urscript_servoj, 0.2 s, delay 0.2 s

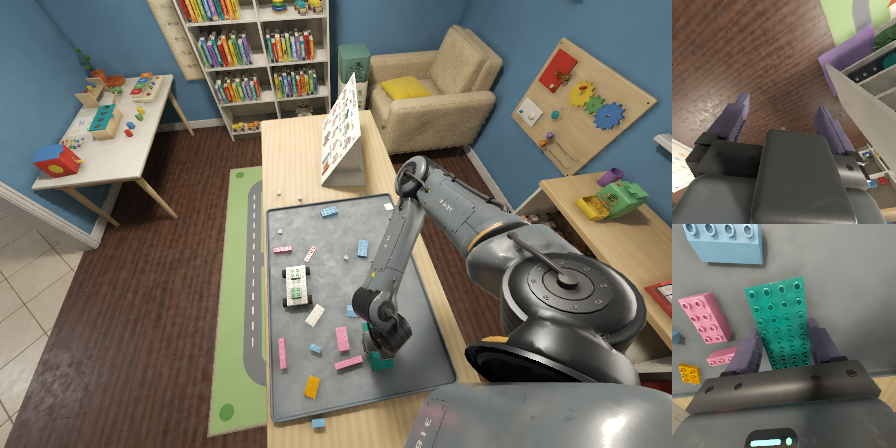R joints 61 45 -124 132 -57 -50 32, 154 -202 35, 0 0 -100, -70 -71 0, 63. L joints -12 109 -51 105 -25 5 101, 206 611 97, 0 0 -100, 0 -100 0, 94. Torso joints 563. Base. Head -55 58. Camera 200 -57 832, 31 -44 -85, -82 -58 0
servoj([1.0704, 0.7893, -2.1622, 2.3021, -0.9932, -0.8776, 0.5611]) # right
rq_move(85) # right
servoj([-0.2037, 1.9005, -0.8909, 1.8341, -0.4411, 0.0860, 1.7571]) # left
rq_move(0) # left
set_torso([0.563])
set_base([0.000, 0.000, 0.0000])
set_head([-0.9580, 1.0067])

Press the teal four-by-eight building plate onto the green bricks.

servoj([1.2877, 0.7762, -2.0261, 2.2709, -1.1716, -0.5653, 0.6493]) # right
rq_move(112) # right
servoj([-0.2036, 1.9015, -0.8918, 1.8340, -0.4403, 0.0865, 1.7570]) # left
set_base([0.000, 0.000, -0.0002])
